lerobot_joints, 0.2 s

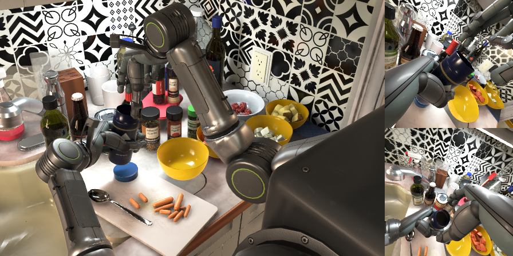R joints 50 -10 99 -16 -109 34, 730 -49 249, 6 21 -98, 94 -35 -2, 95, tips 18 -1 148, 28 112 149, 7 112 149, -12 48 79, -25 46 71. L joints 37 -2 72 58 -65 18, 727 -67 121, -25 -87 -42, -97 25 5, 3, tips 17 -39 145, 26 -65 146, 6 -54 145, -15 -65 143, -33 -93 130. Torso joints 863. Camera 1 367 759, 63 -52 -58, -63 -78 2
{"right_j1.pos": 49.9, "right_j2.pos": -10.1, "right_j3.pos": 98.7, "right_j4.pos": -16.4, "right_j5.pos": -108.9, "right_j6.pos": 34.3, "right_grip.pos": 83, "right_thumb_x.pos": 17.6, "right_thumb_y.pos": -0.7, "right_thumb_z.pos": 148.0, "right_index_x.pos": 28.1, "right_index_y.pos": 112.0, "right_index_z.pos": 149.1, "right_middle_x.pos": 7.4, "right_middle_y.pos": 112.3, "right_middle_z.pos": 149.4, "right_ring_x.pos": -11.6, "right_ring_y.pos": 47.8, "right_ring_z.pos": 79.0, "right_little_x.pos": -25.5, "right_little_y.pos": 46.4, "right_little_z.pos": 71.2, "left_j1.pos": 36.8, "left_j2.pos": -1.8, "left_j3.pos": 71.7, "left_j4.pos": 57.6, "left_j5.pos": -65.0, "left_j6.pos": 17.9, "left_grip.pos": 2, "left_thumb_x.pos": 17.3, "left_thumb_y.pos": -39.1, "left_thumb_z.pos": 144.7, "left_index_x.pos": 26.1, "left_index_y.pos": -64.9, "left_index_z.pos": 146.5, "left_middle_x.pos": 5.8, "left_middle_y.pos": -54.2, "left_middle_z.pos": 145.2, "left_ring_x.pos": -15.0, "left_ring_y.pos": -65.3, "left_ring_z.pos": 143.4, "left_little_x.pos": -32.8, "left_little_y.pos": -93.0, "left_little_z.pos": 130.1, "t1.pos": 863.0}

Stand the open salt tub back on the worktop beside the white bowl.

{"right_j1.pos": 49.1, "right_j2.pos": -10.6, "right_j3.pos": 98.3, "right_j4.pos": -16.9, "right_j5.pos": -107.8, "right_j6.pos": 34.1, "right_grip.pos": 75, "right_thumb_x.pos": 17.6, "right_thumb_y.pos": 4.1, "right_thumb_z.pos": 148.0, "right_index_x.pos": 28.1, "right_index_y.pos": 107.3, "right_index_z.pos": 149.1, "right_middle_x.pos": 7.4, "right_middle_y.pos": 107.4, "right_middle_z.pos": 149.4, "right_ring_x.pos": -12.5, "right_ring_y.pos": 47.9, "right_ring_z.pos": 78.9, "right_little_x.pos": -25.1, "right_little_y.pos": 46.5, "right_little_z.pos": 71.6, "left_j1.pos": 36.8, "left_j2.pos": -1.8, "left_j3.pos": 71.7, "left_j4.pos": 57.5, "left_j5.pos": -65.1, "left_j6.pos": 17.9, "left_grip.pos": 0, "left_thumb_x.pos": 21.2, "left_thumb_y.pos": -66.7, "left_thumb_z.pos": 134.8, "left_index_x.pos": 24.3, "left_index_y.pos": -50.6, "left_index_z.pos": 141.4, "left_middle_x.pos": 5.8, "left_middle_y.pos": -52.7, "left_middle_z.pos": 144.6, "left_ring_x.pos": -14.7, "left_ring_y.pos": -62.2, "left_ring_z.pos": 142.4, "left_little_x.pos": -32.6, "left_little_y.pos": -92.8, "left_little_z.pos": 130.1, "t1.pos": 863.0}
